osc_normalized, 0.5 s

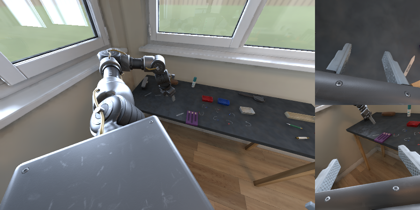R 472 -71 989, -14 97 -22, 99 13 -4, 110. L 427 566 828, 39 8 -92, 21 -98 0, 59. Camera 85 74 1329, 31 64 -70, 90 -43 0

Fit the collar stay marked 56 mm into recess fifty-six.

[0.000, 0.001, 0.000, 0.000, 0.000, 0.000, -1.00, -0.193, 0.612, -0.039, -0.003, 0.000, -0.523, 0.09]
